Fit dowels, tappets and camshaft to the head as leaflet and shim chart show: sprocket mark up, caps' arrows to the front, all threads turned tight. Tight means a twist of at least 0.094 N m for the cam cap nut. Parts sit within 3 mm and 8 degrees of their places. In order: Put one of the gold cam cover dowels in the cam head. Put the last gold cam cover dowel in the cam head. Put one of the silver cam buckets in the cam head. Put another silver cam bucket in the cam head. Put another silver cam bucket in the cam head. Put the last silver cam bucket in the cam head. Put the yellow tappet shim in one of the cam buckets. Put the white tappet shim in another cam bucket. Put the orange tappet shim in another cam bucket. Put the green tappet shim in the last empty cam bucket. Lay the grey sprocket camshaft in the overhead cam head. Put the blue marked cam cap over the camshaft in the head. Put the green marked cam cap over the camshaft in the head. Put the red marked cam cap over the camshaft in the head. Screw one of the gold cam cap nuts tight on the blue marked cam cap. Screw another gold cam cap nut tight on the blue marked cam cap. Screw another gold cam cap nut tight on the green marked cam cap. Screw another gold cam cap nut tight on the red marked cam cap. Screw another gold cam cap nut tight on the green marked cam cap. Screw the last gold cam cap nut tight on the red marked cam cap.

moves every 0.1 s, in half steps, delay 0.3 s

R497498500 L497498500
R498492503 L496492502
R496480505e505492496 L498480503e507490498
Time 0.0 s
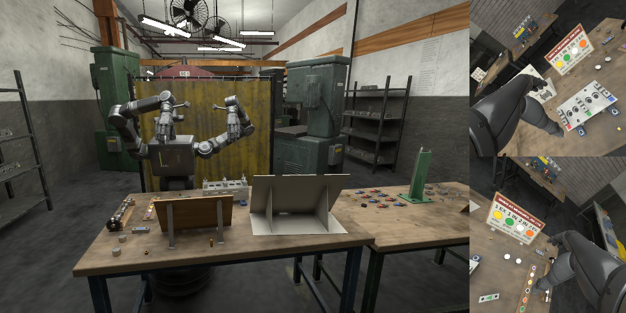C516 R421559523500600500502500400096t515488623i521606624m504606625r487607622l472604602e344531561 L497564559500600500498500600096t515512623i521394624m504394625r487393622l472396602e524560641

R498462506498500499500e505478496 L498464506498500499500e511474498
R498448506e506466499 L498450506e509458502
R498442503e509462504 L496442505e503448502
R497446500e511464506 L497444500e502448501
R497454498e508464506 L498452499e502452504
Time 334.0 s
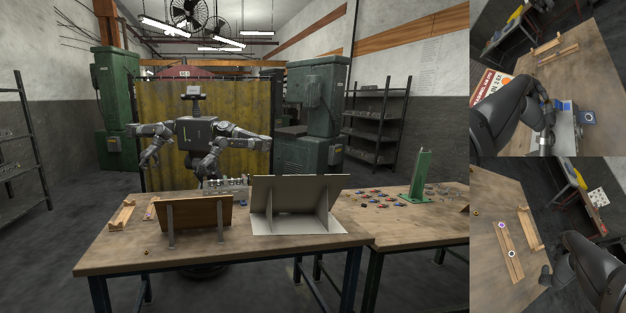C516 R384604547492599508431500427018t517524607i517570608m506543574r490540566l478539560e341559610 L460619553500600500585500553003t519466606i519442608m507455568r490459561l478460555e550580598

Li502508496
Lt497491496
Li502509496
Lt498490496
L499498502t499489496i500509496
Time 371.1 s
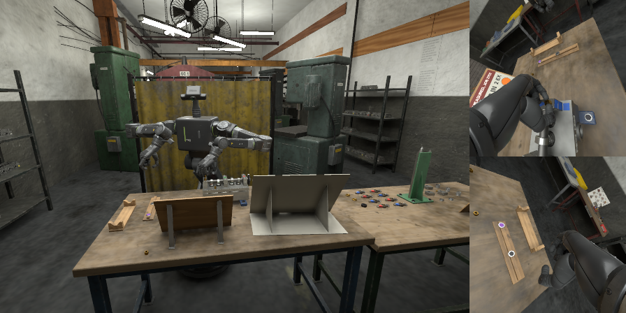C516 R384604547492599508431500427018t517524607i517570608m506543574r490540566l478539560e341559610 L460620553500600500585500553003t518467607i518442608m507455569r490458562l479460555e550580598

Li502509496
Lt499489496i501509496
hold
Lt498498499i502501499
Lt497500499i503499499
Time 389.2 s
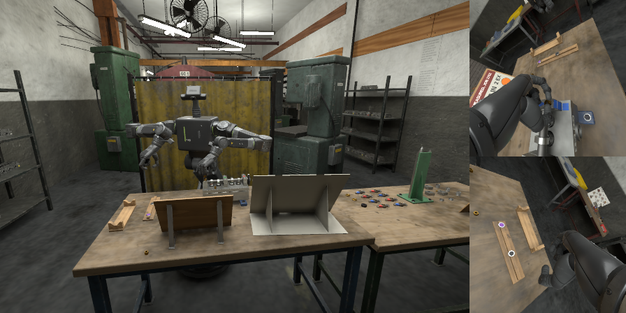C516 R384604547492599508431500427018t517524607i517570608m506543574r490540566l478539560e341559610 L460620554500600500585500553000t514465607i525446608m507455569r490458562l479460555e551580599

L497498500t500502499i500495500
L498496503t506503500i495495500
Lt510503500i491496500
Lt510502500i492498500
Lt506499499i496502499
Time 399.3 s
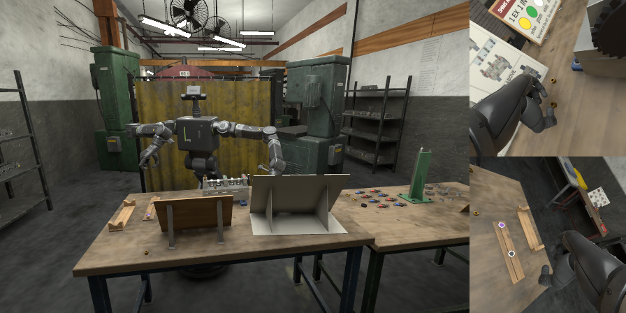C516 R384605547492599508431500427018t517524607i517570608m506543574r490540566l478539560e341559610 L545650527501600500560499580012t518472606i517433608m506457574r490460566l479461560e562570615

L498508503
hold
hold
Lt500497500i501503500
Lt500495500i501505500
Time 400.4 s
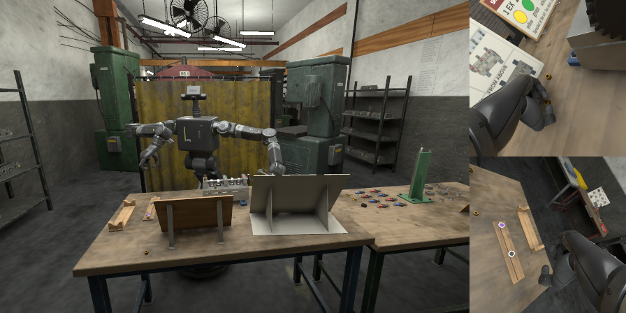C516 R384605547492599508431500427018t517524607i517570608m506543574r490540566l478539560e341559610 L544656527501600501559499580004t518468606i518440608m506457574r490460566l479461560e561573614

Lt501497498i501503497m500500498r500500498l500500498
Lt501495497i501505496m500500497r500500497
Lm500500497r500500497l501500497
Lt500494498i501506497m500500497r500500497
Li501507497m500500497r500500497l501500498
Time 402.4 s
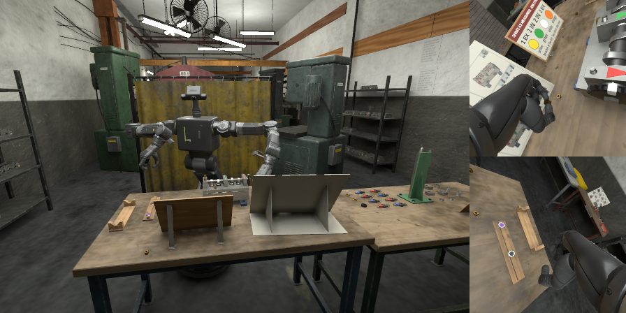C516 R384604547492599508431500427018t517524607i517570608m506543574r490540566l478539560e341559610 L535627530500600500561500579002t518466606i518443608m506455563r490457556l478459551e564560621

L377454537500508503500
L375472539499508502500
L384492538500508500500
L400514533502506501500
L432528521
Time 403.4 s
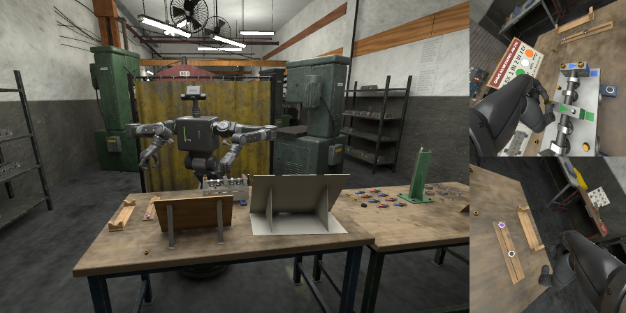C516 R384605547492599508431500427018t517524607i517570608m506543574r490540566l478539560e341559610 L489617544500600501568500573002t518466606i518442608m506455563r490457555l478459551e562566615

hold
hold
L499500502
L499504502
L500506503
L500504503
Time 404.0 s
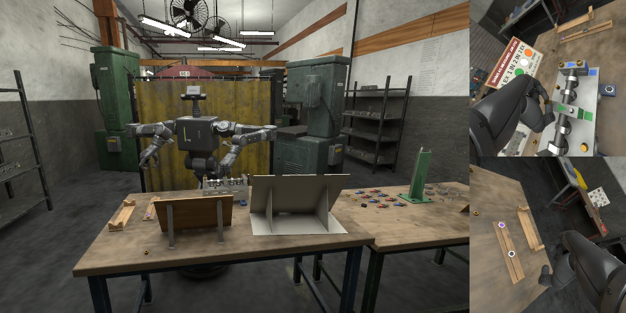C516 R384605547492599508431500427018t517524607i517570608m506543574r490540566l478539560e341559610 L489617544499600500568500573002t518466606i518442608m506455563r490457555l478459551e562566615

L499502502
L499502502
L498502503
L499502502
L499504502
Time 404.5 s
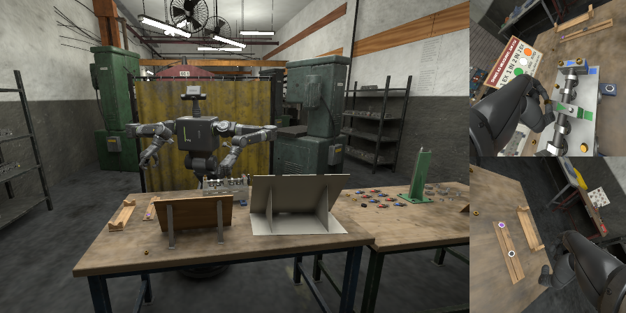C516 R384605547492599508431500427018t517524607i517570608m506543574r490540566l478539560e341559610 L489619544499600500568500573002t518466606i518442608m506455563r490457555l478459551e562566615

hold
L498500503
L499498502
hold
hold
hold
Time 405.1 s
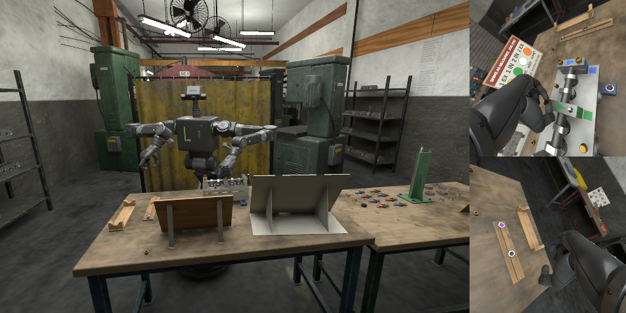C516 R384605547492599508431500427018t517524607i517570608m506543574r490540566l478539560e341559610 L489620544499600500568500573003t518466606i518443608m506455563r490457555l478459551e562566615

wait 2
Lt501496498i501502498m500500501r500500501l500500501
Lt500502500i500496500m500500502r500501502l500501502
Li500495500m500500503r500501502
Lt500502500r500501502l501501502
Lt501501500i499498500m500500502r500500502
Lm500500502l501500502
L498496503t501499500i500501500r500500501
Lt501497499i501504499m500500502r500500501
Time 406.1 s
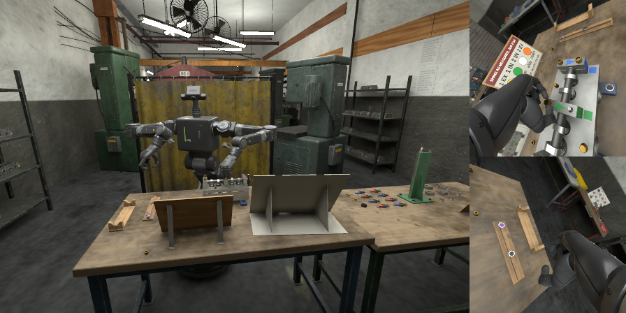C516 R384605547492599508431500427018t517524607i517570608m506543574r490540566l478539560e341559610 L489620544499600500568500573007t519469606i518438608m506455566r490458559l479460554e562566615

Lt500493498i501509498
Lt500491497i501511497r500500501
Lt498492497l500500501
Lt498492497
Li502508496
Lt498491496m500500501
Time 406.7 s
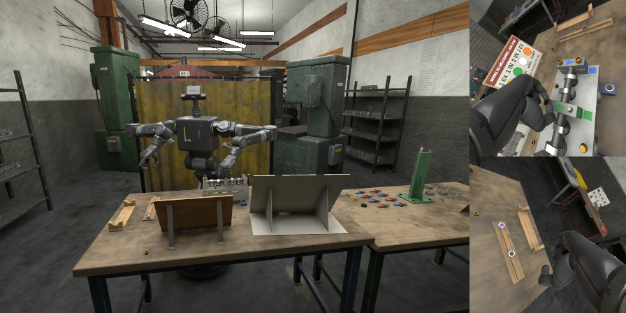C516 R384604547492599508431500427018t517524607i517570608m506543574r490540566l478539560e341559610 L489619544499600500568500573003t519467607i518443608m506455568r490458560l479460555e562566615

Lt498491496i503508496
Lt497490496
Li502509496
Lt498489496r500500501
Li499509496
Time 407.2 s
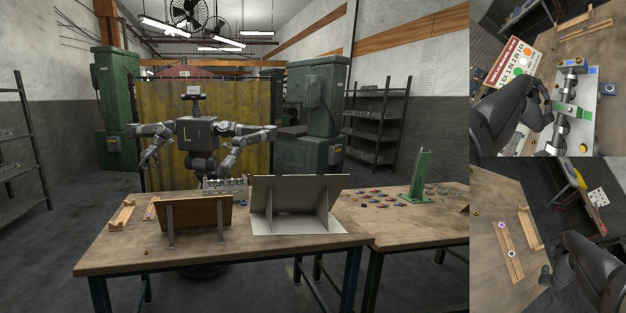C516 R384604547492599508431500427018t517524607i517570608m506543574r490540566l478539560e341559610 L489619544499600500568500574002t516466607i521443608m506455569r490458561l479460556e562566615

Lt497498500i502501500
Lt496501499i503498500
Li503496500
Lt501502499i500495500
Lt506502500i495495500
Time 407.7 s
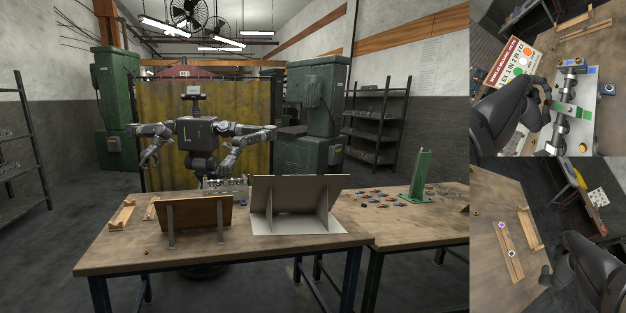C516 R384604547492599508431500427018t517524607i517570608m506543574r490540566l478539560e341559610 L489619544499600500568500574000t509465607i526445608m506455569r490458562l479460556e562566615

Lt510503500i492496500
Lt510502500i492498500
Lt506499499i495502499
Lt502495498i499507498
Lt500491497i501510497
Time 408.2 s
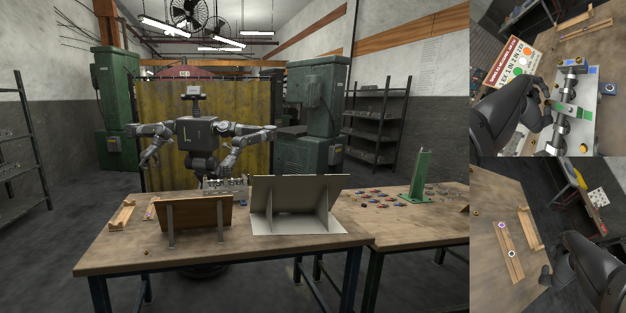C516 R384604547492599508431500427018t517524607i517570608m506543574r490540566l478539560e341559610 L489620544499600500568500573007t515469607i521438608m506455569r490458562l479460556e562566615

L499498502t499491498i502509497
hold
Lt499491497i502508497
Lt499491496
Lt498491496
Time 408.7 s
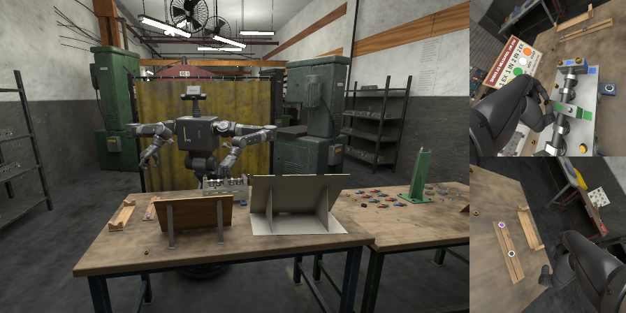C516 R384604547492599508431500427018t517524607i517570608m506543574r490540566l478539560e341559610 L489619544499600500568500573003t518467607i519442608m506455569r490458562l479460556e562566615

Lt498490496i501508496
Li502509496
Lt499490496
Lt500489496
Lt497497499i502501499
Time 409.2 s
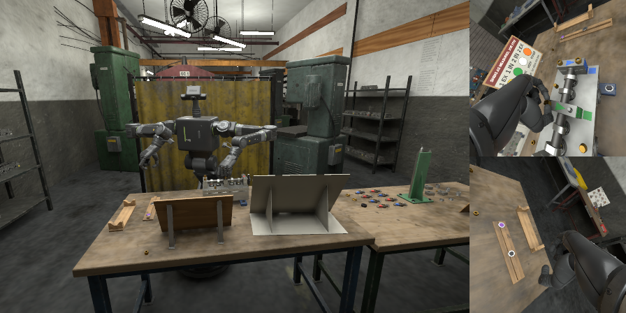C516 R384604547492599508431500427018t517524607i517570608m506543574r490540566l478539560e341559610 L489619544499600500568500573001t514466607i522444608m506455569r490458562l479460556e562566615

Lt496500499i503499499
Lt496501499i504497500
Lt499502499i502496500
Lt504502500i497495501
Lt508503500i492496500
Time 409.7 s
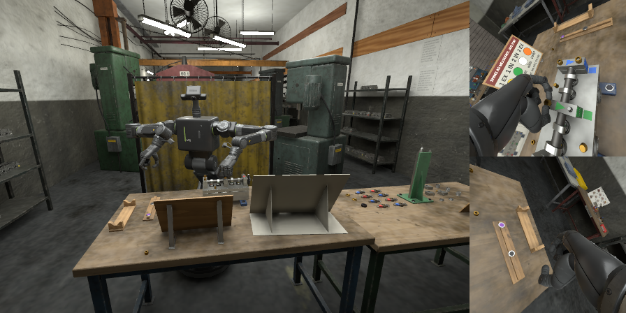C516 R384604547492599508431500427018t517524607i517570608m506543574r490540566l478539560e341559610 L489620544499600500568500574000t509465607i527444608m506455569r490458562l479460556e562566615

Lt510502500i490497500
Lt508500500i494500500
Lt504496499i498505499
Lt501493498i501509498
Lt500490497i501510497
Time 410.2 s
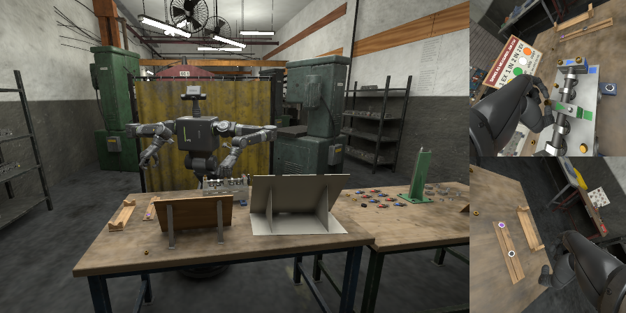C516 R384604547492599508431500427018t517524607i517570608m506543574r490540566l478539560e341559610 L489620544499600500568500573007t517469606i519438608m506455569r490458562l479460556e562566615

Lt498491497
Li502508496
Lt498491496
Lt498491496i502509496
Lt498490496i502509496
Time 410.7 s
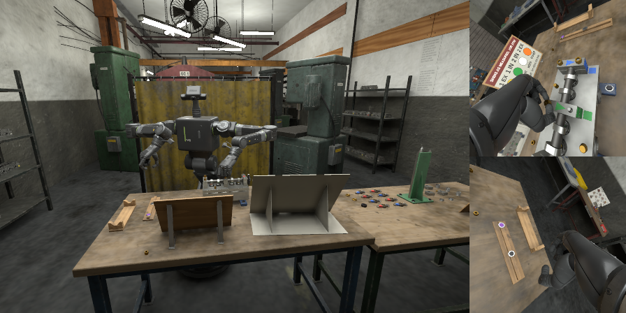C516 R384604547492599508431500427018t517524607i517570608m506543574r490540566l478539560e341559610 L489619544499600500568500573003t518467607i518442609m506455569r490458562l479460556e562566615

Li502509496
Lt499489496i502509496
hold
hold
Lt498499499i502500499
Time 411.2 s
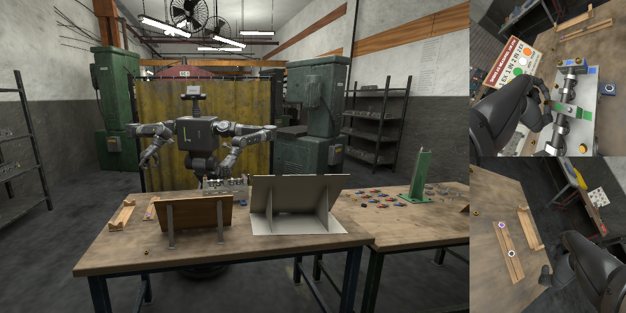C516 R384604547492599508431500427018t517524607i517570608m506543574r490540566l478539560e341559610 L489619544499600500568500573001t513466607i523444609m506455569r490458562l479460556e562566615

Lt496501499i503497500
Li503496500
Lt501502499i499495500
Lt507503500i494496500
Lt510503500i491497500
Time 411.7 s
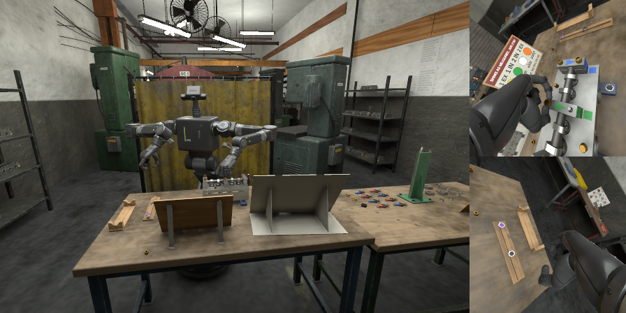C516 R384605547492599508431500427018t517524607i517570608m506543574r490540566l478539560e341559610 L489620544499600500568500574001t508465607i528443608m506455569r490458562l479460556e562566615

Lt509501500i493499500
Lt505498499i496502499
Lt502494498i500507498
Lt501491497i502510497
Lt499491497i502509497
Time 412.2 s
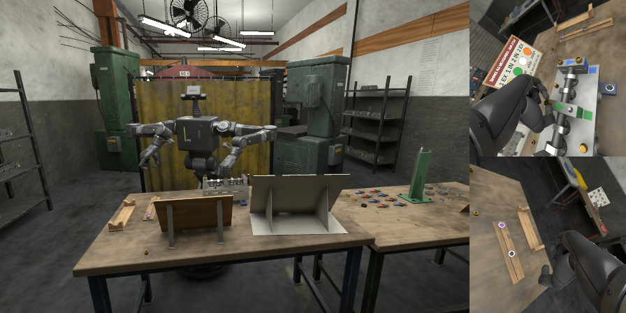C516 R384604547492599508431500427018t517524607i517570608m506543574r490540566l478539560e341559610 L489620544499600500568500573006t518468606i518439608m506455569r490458562l479460556e562566615

hold
Lt498491496i501508496
hold
Lt499490496i502509496
Lt499490496
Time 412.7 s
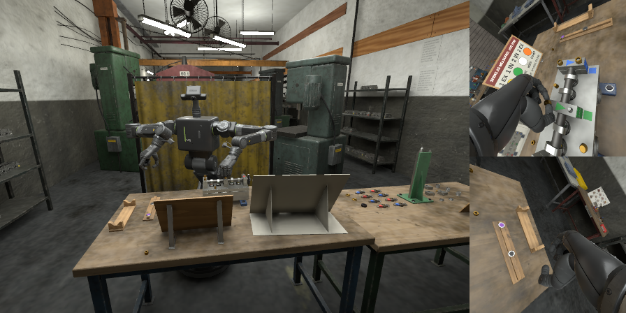C516 R384604547492599508431500427018t517524607i517570608m506543574r490540566l478539560e341559610 L489619544499600500568500573003t517467607i519442609m506455569r490458562l479460556e562566615

Lt499489496
Lt500489496i500509496
Lt500489496
Lt497498500i502501500
Lt497501499i503498499
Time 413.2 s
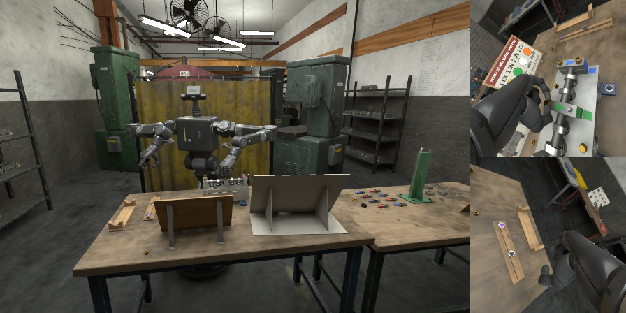C516 R384604547492599508431500427018t517524607i517570608m506543574r490540566l478539560e341559610 L489619544499600500568500574001t512465607i524444608m506455569r490458562l479460556e562566615

Lt497502499i503496500
Lt500502499i501496500
Lt505502500i496495500
Lt509503500i492496500
Lt510502500i491497500
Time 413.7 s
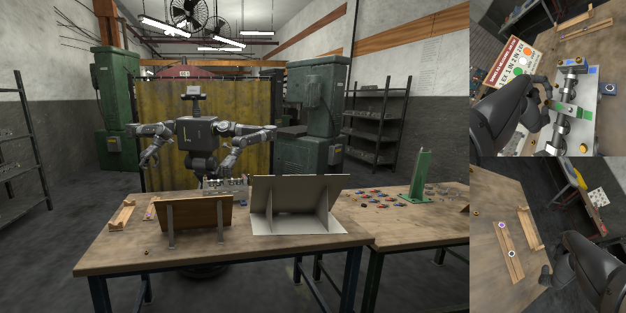C516 R384605547492599508431500427018t517524607i517570608m506543574r490540566l478539560e341559610 L489620544499600500568500574002t508466606i528443608m506455569r490458562l479460556e562566615

Lt507500500i495501500
Lt503495499i498506499
Lt501492497i501510497
Lt500490497i501510497
Lt498491497
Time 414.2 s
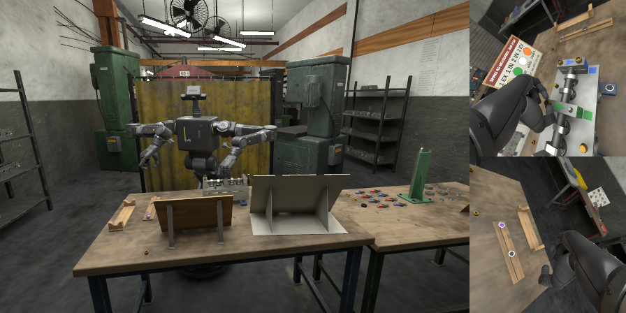C516 R384604547492599508431500427018t517524607i517570608m506543574r490540566l478539560e341559610 L489620544499600500568500573005t519468607i518440608m506455569r490458562l479460556e562566615

Li502508496
hold
Lt498490495i503509495
Lt498490496
Lt498490496
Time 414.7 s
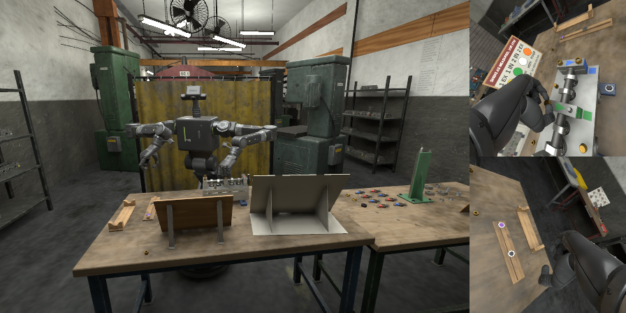C516 R384604547492599508431500427018t517524607i517570608m506543574r490540566l478539560e341559610 L489619544499600500568500573003t517467607i519442609m506455569r490458562l479460556e562566615

Lt499490496i500509496
Lt500489496
hold
Lt497499499i503499499
Lt496501499i504497500
